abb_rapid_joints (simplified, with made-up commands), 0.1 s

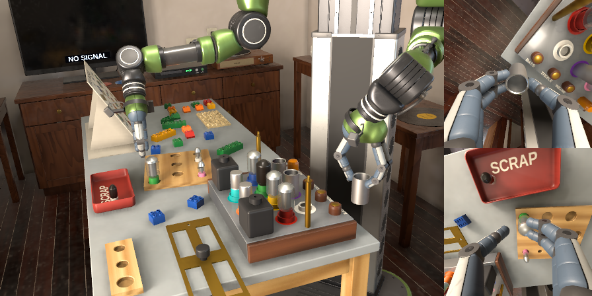R joints 45 0 87 40 -85 89, 400 -437 127, 0 0 -100, -74 -68 0, 28, tips 0 -23 145, 12 22 146, -12 22 147. L joints 0 -15 102 40 -93 83, 354 147 138, 0 0 -100, -13 -99 0, 28, tips 0 23 145, 12 -22 146, -12 -22 146. Torso joints 824. Base. Camera 1225 349 570, -78 -50 -38, -52 85 -6
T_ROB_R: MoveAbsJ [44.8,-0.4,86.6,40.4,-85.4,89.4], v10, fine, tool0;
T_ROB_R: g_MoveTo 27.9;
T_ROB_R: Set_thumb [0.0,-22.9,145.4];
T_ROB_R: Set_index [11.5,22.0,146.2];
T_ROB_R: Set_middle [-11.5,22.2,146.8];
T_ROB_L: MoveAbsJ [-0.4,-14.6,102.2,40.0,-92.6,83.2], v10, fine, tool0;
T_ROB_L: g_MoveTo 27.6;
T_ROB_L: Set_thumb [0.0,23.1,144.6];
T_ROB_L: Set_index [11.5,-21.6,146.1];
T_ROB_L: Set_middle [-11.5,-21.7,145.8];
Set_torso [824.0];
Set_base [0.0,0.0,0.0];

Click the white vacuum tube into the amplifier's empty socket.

T_ROB_R: MoveAbsJ [51.4,-8.9,95.0,39.9,-89.7,84.4], v400, fine, tool0;
T_ROB_R: g_MoveTo 27.7;
T_ROB_R: Set_thumb [0.0,-22.8,145.5];
T_ROB_R: Set_index [11.5,21.9,146.2];
T_ROB_R: Set_middle [-11.5,22.1,146.8];
T_ROB_L: MoveAbsJ [-0.4,-14.5,102.1,40.0,-92.6,83.2], v10, fine, tool0;
T_ROB_L: g_MoveTo 12.4;
T_ROB_L: Set_thumb [0.0,-0.2,135.8];
T_ROB_L: Set_index [11.5,-0.1,137.5];
T_ROB_L: Set_middle [-11.5,-1.2,138.1];
